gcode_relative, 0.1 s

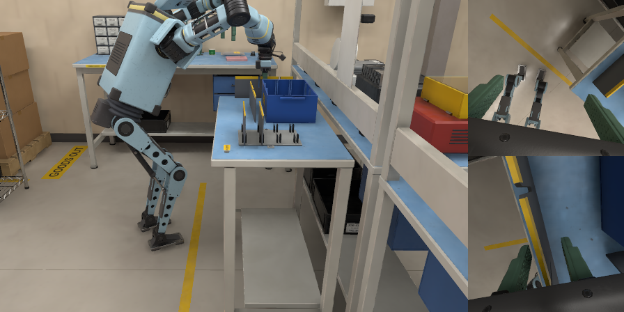R 492 -336 931, 0 0 -100, -46 -89 0, 41. L 425 -75 1130, 0 0 -100, 0 -100 0, 110. Base. Camera -527 -1908 1348, 44 81 -40, 88 -47 1

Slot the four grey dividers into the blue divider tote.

T1 G91 G1 X0.0 Y0.0 Z0.0 A0.0 B0.0 C0.0 S1.3
